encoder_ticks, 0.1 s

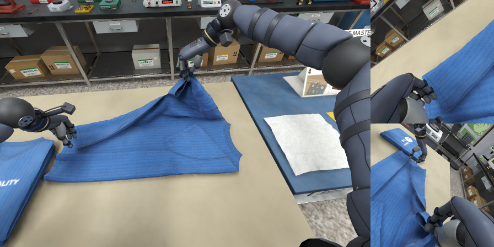R joints 101 27 -99 61 131 -66 -53, 639 -86 211, 0 3 -100, 16 99 3, 0, tips 11 58 116, 23 50 123, 4 63 128, -13 52 122, -28 54 109. L joints 49 68 -52 110 55 -77 50, 518 358 66, -16 -3 -99, -97 -21 16, 33, tips 14 -23 125, 21 -70 126, 4 -71 125, -12 -71 122, -28 -73 109. Torso joints 636. Base. Head -7 49. Camera 128 -9 545, 66 -8 -75, -12 -99 0
3198,2352,922,2747,3536,1300,1444,0,11,58,116,23,50,123,4,63,128,-13,52,122,-28,54,109,2611,2820,1459,3298,2675,1177,2620,33,14,-23,125,21,-70,126,4,-71,125,-12,-71,122,-28,-73,109,636,0,0,2048,1969,2602

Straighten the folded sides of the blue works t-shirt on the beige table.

3198,2352,922,2747,3536,1300,1445,0,20,76,104,20,36,115,5,47,120,-13,52,122,-28,54,109,2596,2814,1455,3318,2614,1186,2687,32,15,-23,125,21,-70,126,4,-70,125,-12,-71,122,-28,-73,109,636,0,0,2048,1970,2602
